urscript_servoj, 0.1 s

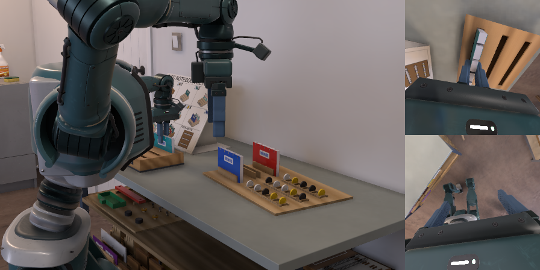R joints -13 133 49 124 -40 87 -123, 289 -201 338, 0 0 -100, 0 -100 0, 110. L joints 105 113 -104 77 -97 88 -95, 178 716 82, -1 2 -100, -86 -51 0, 12. Torso joints 358. Base. Camera 203 -1163 546, 6 97 -23, 100 -6 0
servoj([-0.2319, 2.3251, 0.8545, 2.1618, -0.6942, 1.5166, -2.1504]) # right
rq_move(0) # right
servoj([1.8321, 1.9761, -1.8212, 1.3361, -1.6912, 1.5401, -1.6582]) # left
rq_move(227) # left
set_torso([0.358])
set_base([0.000, 0.000, 0.0000])

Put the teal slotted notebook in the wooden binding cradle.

servoj([-0.2321, 2.3263, 0.8550, 2.1614, -0.6936, 1.5161, -2.1501]) # right
servoj([1.8354, 1.9738, -1.8268, 1.3266, -1.6759, 1.5406, -1.6667]) # left
rq_move(254) # left
set_base([0.000, 0.000, 0.0004])
